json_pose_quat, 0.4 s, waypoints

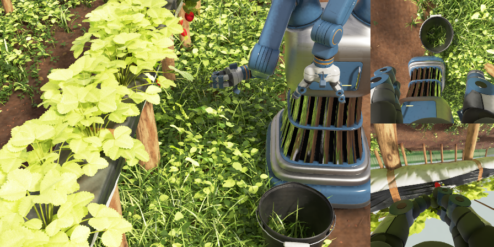R 127 -463 590, 39 -92 -4, 91 38 15, 3, tips 0 -13 115, 16 10 119, -16 15 117. L 439 -87 744, 0 0 -100, 0 -100 0, 115, tips 0 72 116, 15 -71 117, -15 -71 117. Camera 1738 -266 1621, -78 -16 -61, -15 99 -7
{"right": {"position": [0.127, -0.463, 0.590], "rotation": [0.603, 0.444, 0.570, -0.339], "gripper": 0.003, "thumb": [0.000, -0.013, 0.115], "index": [0.016, 0.010, 0.119], "middle": [-0.016, 0.015, 0.117]}, "left": {"position": [0.439, -0.087, 0.744], "rotation": [0.000, -1.000, 0.000, 0.000], "gripper": 0.115, "thumb": [0.000, 0.072, 0.116], "index": [0.015, -0.071, 0.117], "middle": [-0.015, -0.071, 0.117]}}

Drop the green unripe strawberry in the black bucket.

{"right": {"position": [0.229, -0.366, 0.557], "rotation": [0.582, 0.429, 0.667, -0.183], "gripper": 0.000, "thumb": [0.000, -0.008, 0.112], "index": [0.009, 0.004, 0.115], "middle": [-0.010, 0.008, 0.113]}}
